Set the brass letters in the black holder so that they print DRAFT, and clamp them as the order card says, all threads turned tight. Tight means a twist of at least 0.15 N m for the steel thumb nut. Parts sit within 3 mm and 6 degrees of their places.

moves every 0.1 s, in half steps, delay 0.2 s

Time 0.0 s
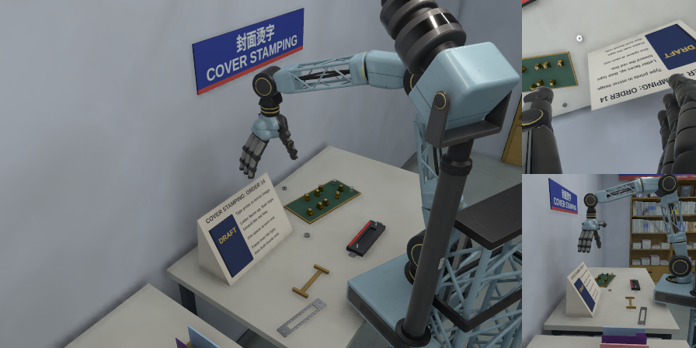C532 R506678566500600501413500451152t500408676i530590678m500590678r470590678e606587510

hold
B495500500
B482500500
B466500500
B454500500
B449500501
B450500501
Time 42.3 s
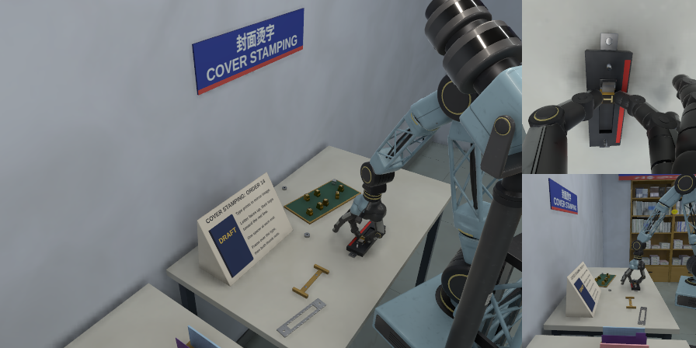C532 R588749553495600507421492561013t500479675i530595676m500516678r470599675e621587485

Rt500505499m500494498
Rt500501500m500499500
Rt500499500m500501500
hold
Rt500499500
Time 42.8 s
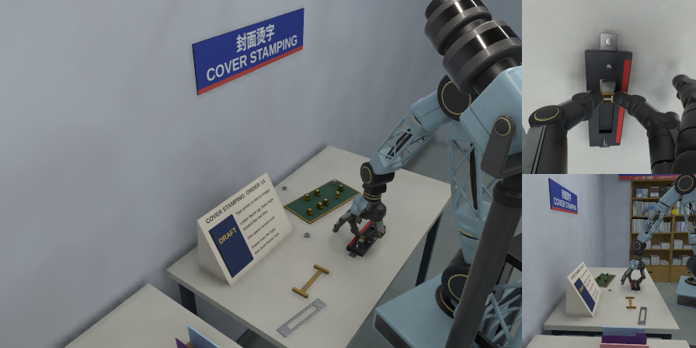C532 R588749553495600507421492561015t500479676i530595676m500517678r470599675e621587485

Rt500498500m500501500
Rt500495500m500504500
Rt500493500i500514493m500508500r500513492
Rt500493500i500517491m500506500r500519488
Rt500493500i500517490r500520486
R500494500i500516489r500513490
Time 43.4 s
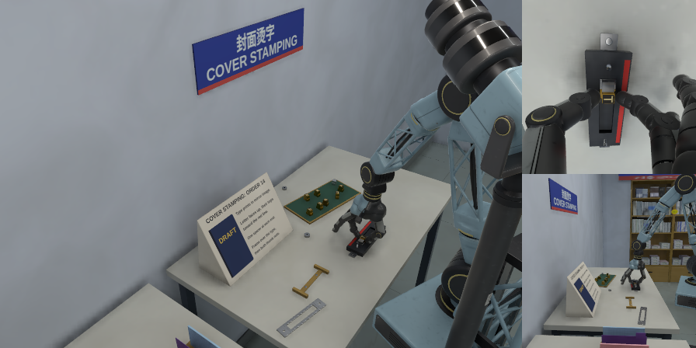C532 R588749553495600507421492561026t500474675i530602673m500523678r470605672e621587485

R500482500i500513490r500508493
R499464506500506500500t500501501i500509492r500505496
R498446514500514500500t500504501i500505496r500503497
R492446538498524499500t500505500
R486460577498536499500e470508517
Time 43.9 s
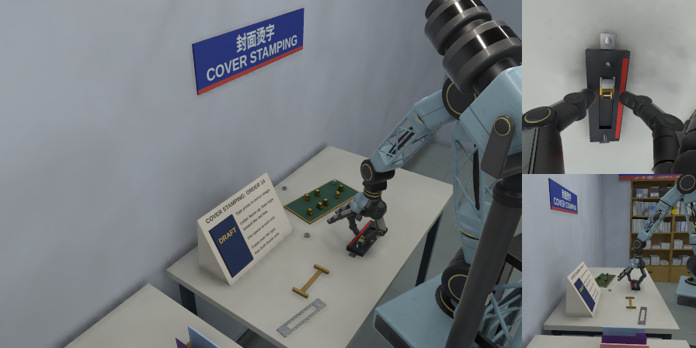C532 R588744554495600507423492564032t500469676i530622659m500525678r470624658e625586481

R479480607498546499500r500501499
R476492618498548499500t500501500
R480498618500548500500
R479502620502546501500
R478502619502546501500
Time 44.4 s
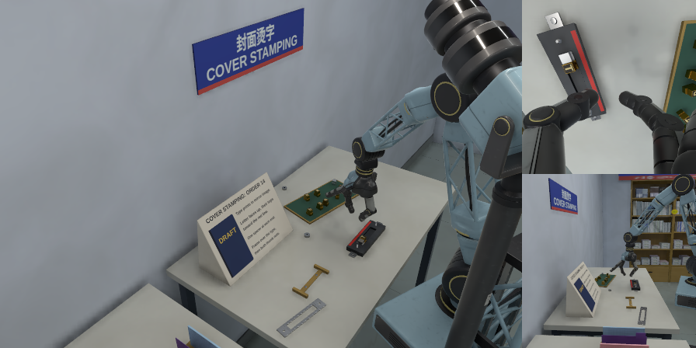C532 R584736577498600506451494587028t500473676i530625657m500525678r470624657e612591493

R478500619501548503500
R479502616501546503500
R480504609502544501500
R482510595502538501500
R486518577502532501500e455546548
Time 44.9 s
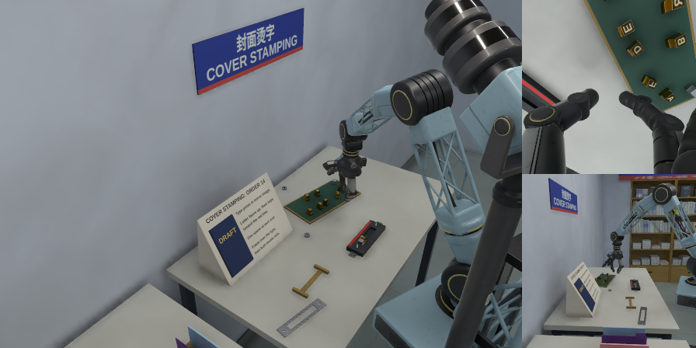C532 R579736608500600506492494600028t500473676i530624657m500525678r470625657e596603512

R492524553504524502500
R494526528504516502500
R500520511502508501500
R499510502502504501500
hold
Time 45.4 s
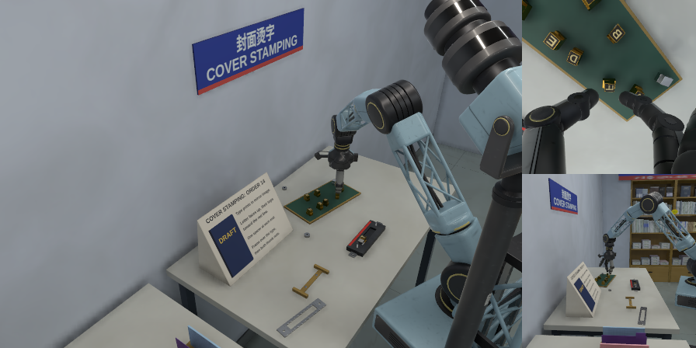C532 R576742623501600506516493598028t500473676i530624657m500525678r470625657e588612521

hold
hold
R501518503
R499532502502498501500
R499534502
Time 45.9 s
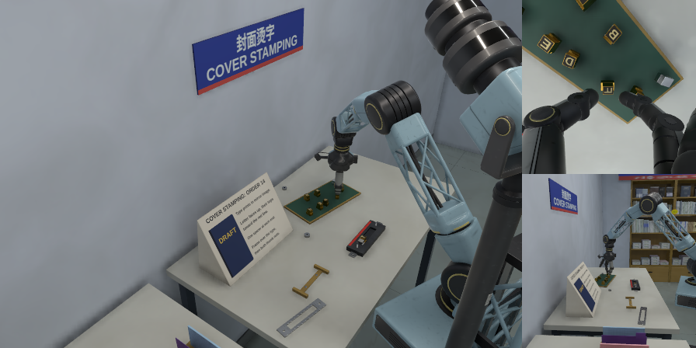C532 R576742623501600507517493598028t500473676i530624657m500525678r470625657e587613521

R501522498
R501512498
hold
hold
hold
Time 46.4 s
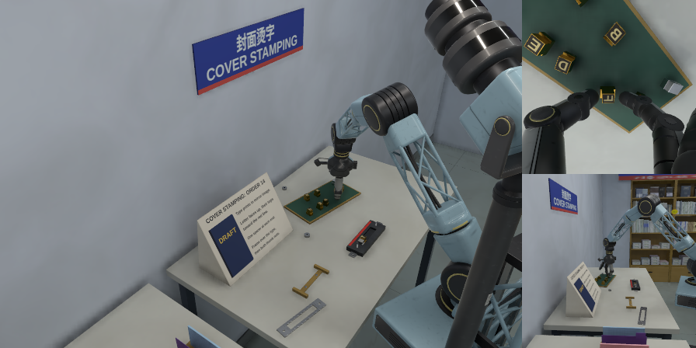C532 R576749624500600508516492598028t500473676i530624657m500525678r470625657e587614523

Rt500504500m500496500
Rt500505500m500495500
Rt500505500m500495500
Rt500505500m500495500
Rt500505500m500495500
Rt500505500m500495500
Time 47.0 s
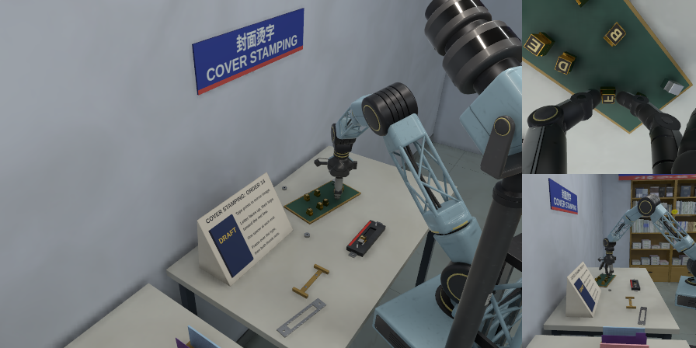C532 R576749624500600508516492598018t500478676i530624657m500519678r470625657e587614523

Rt500501499m500498499
Rt500504498i500498501m500493497r500497503
Rt500507497i500494505m500488495r500494505
Rt500509497i500493506m500487495r500493506
R500490500i500492506m500487495r500492506
R500476500i500492506r500492506
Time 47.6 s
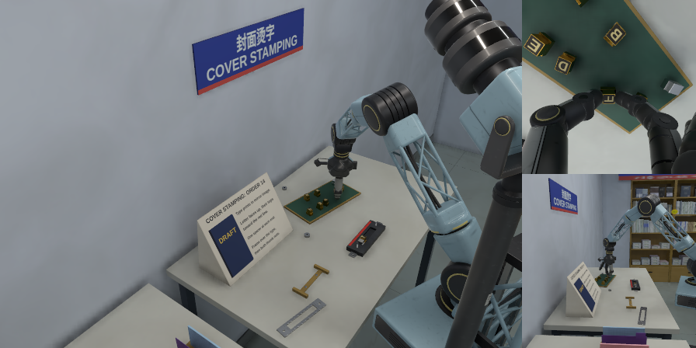C532 R576749624500600508516492598013t500480676i530621660m500517678r470621660e587614523

R502456495500494500500i500492506r500492506
R505438483500484500500i500492505r500492505
R513438456500472500500i500492505r500492505
R522456416499458502500i500493504r500492505
R529478386499450502500i500492504r500492505
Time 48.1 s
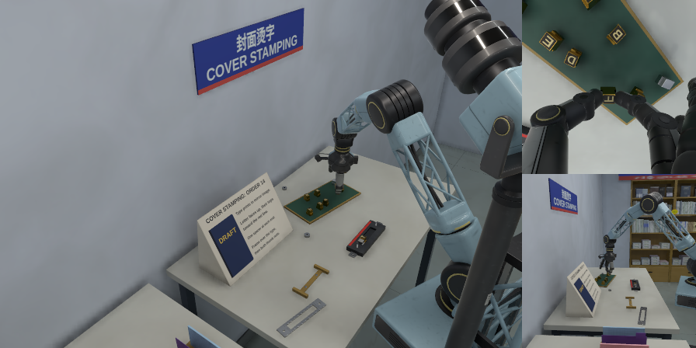C532 R576739621500600508508492599013t500480676i530608670m500517678r470609669e592607516

R533490377499448502500i500493504r500492504
R531498376499450502500i500494503r500493504
R531500376497450501500i500495502r500494503
R534500375498448499500
R531500376498448499500
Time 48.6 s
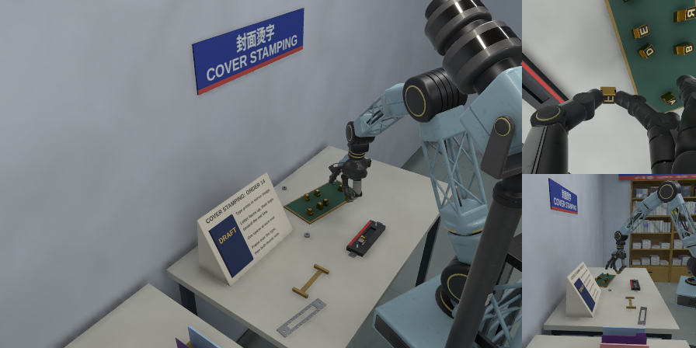C532 R584735591494600508465491593013t500480676i530598675m500517678r470598675e612592497

R530506384497452501500
R527516396496456500500
R522530422496464500500
R511542457497474501500
R504544482498486499500
